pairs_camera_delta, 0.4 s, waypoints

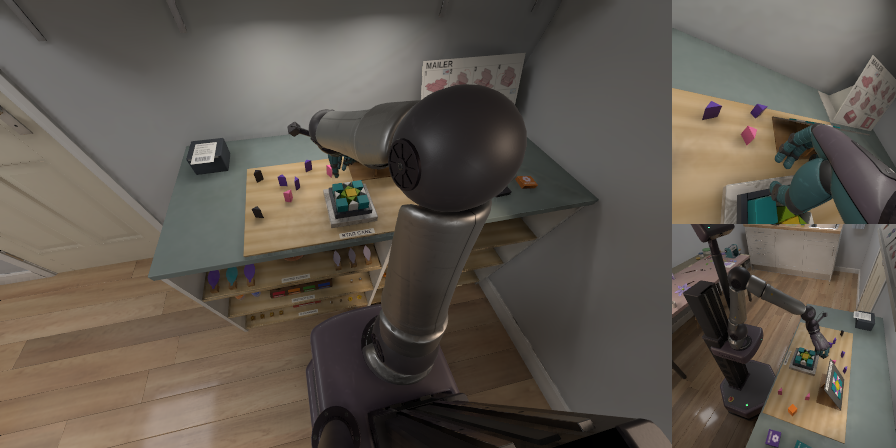R 10 -170 723, 1 59 81, 38 -75 55, 24, tips 15 27 124, 24 66 126, 6 66 125, -10 40 66, -21 39 60. Base. Head -12 54. Camera 1418, 0 -58 -81

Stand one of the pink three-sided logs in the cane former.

position x=-33 y=-47 z=+72 rotation rx=+0.4 ry=+16.3 rz=+22.7 grip=+1 thumb thumb_x=+0 thumb_y=+0 thumb_z=+0 index index_x=+0 index_y=+0 index_z=+0 middle middle_x=+0 middle_y=+0 middle_z=+0 ring ring_x=+0 ring_y=+0 ring_z=+0 little little_x=+0 little_y=+0 little_z=+0 | base forward=+0 left=+0 turn_left=+0.0
